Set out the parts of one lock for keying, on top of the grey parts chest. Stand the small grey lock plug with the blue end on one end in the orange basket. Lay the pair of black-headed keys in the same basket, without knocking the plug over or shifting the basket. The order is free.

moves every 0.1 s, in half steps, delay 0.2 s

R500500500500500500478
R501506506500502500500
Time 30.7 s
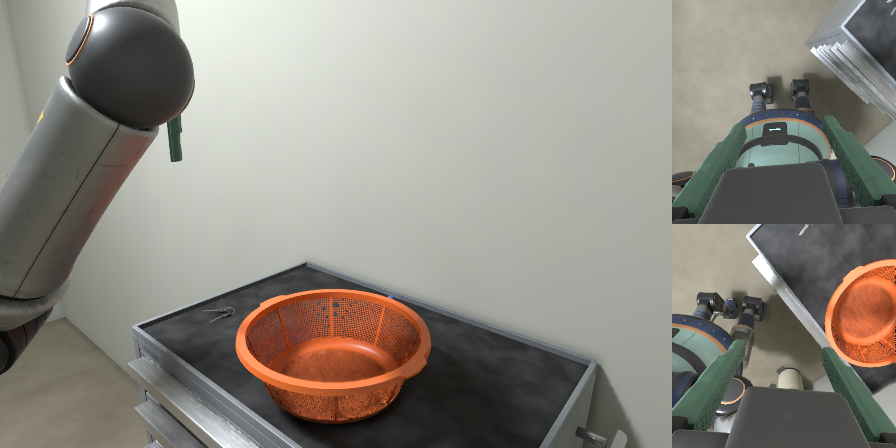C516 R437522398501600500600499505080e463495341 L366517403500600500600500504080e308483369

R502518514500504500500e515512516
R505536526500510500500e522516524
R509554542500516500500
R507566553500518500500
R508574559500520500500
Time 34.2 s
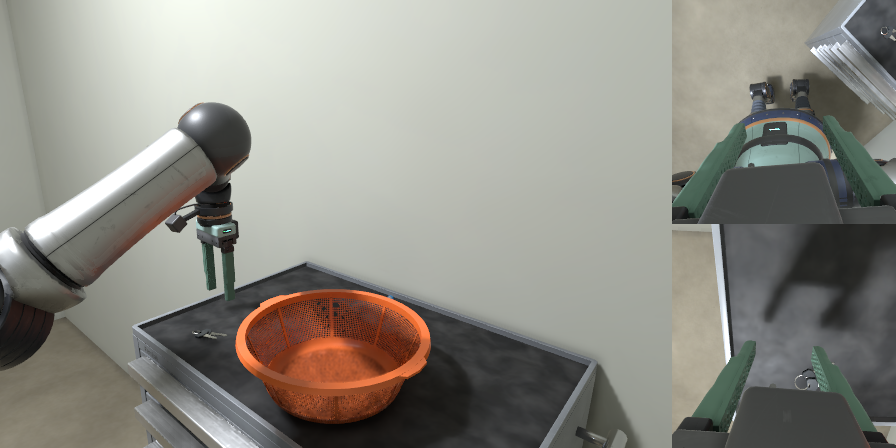C516 R444594450500600500567500426058e465513387 L366517403500600500600500504080e308484369

R489504452500556500500
R489504454500556500500
R491504456500554500500
R490502460500548500500
R493502470500534500500
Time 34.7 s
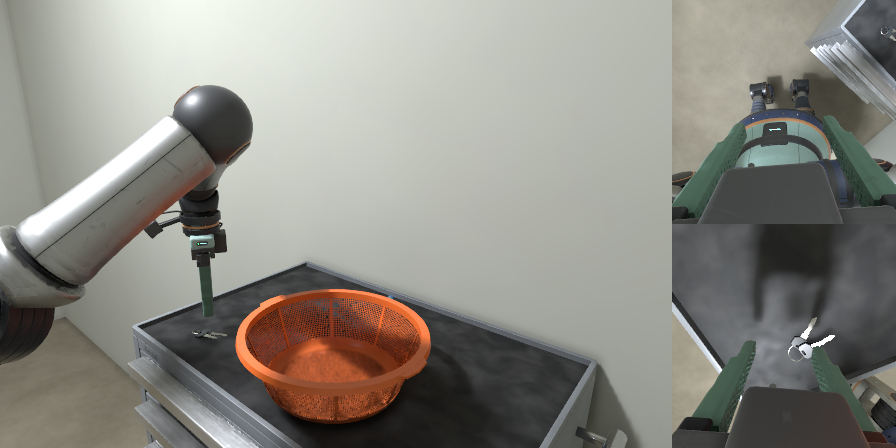C516 R441595438500600500522500403058e467508378 L366517403500600500600500504080e308483369

R496502482499522502500
R499500492497512500500
hold
hold
hold
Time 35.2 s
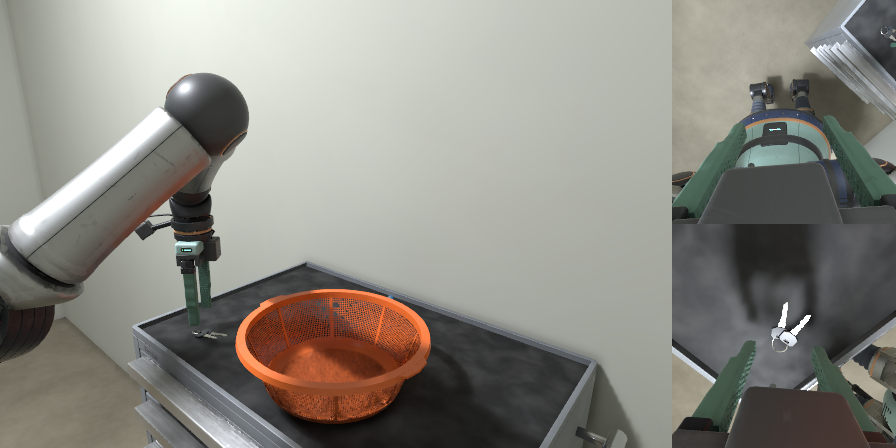C516 R440596432500600500498500400058e467505373 L366517403500600500600500504080e308483369

R500508500
R500518500
R501532498500504500500
R501540498
R500540500500504500500
R500532500
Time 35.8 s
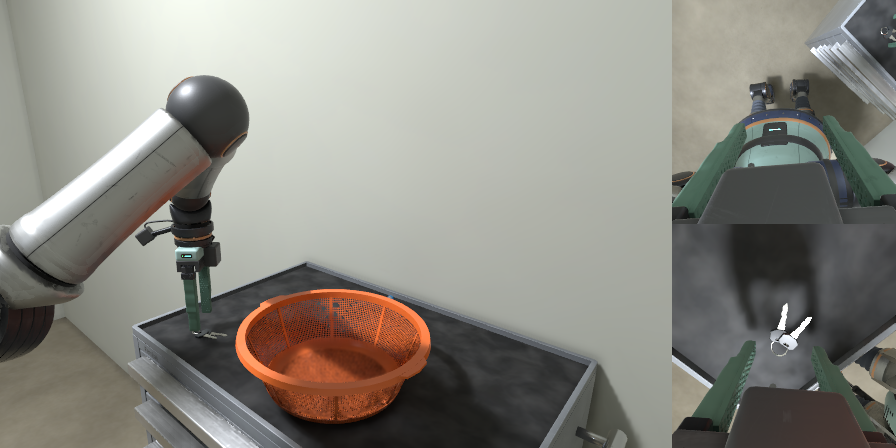C516 R440600431500600500497500400058e467506375 L366517403500600500600500504080e308483369

R500520500501502498500
R500510500
R500506500500500500460
R502506501499500502460
R501506498499500502460
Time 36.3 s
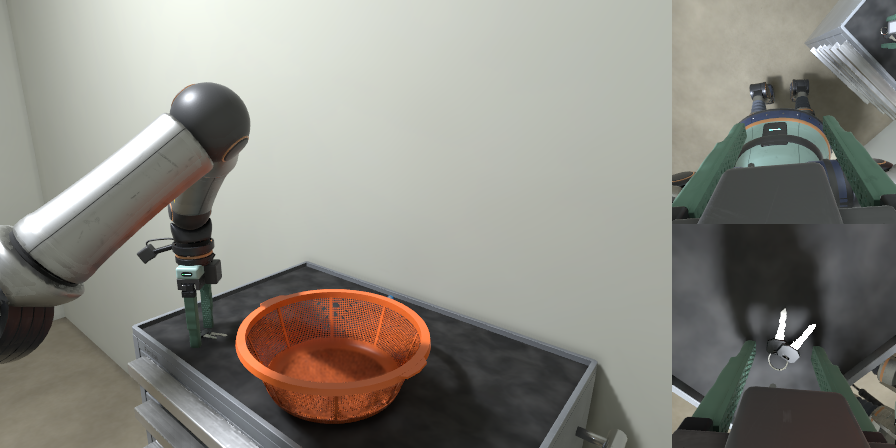C516 R440606431500600500495500400058e467508378 L365516403500600500600500504080e308483369

R501506496500500500460
R501506496498500499461
hold
R501504498
R501498498500500500500
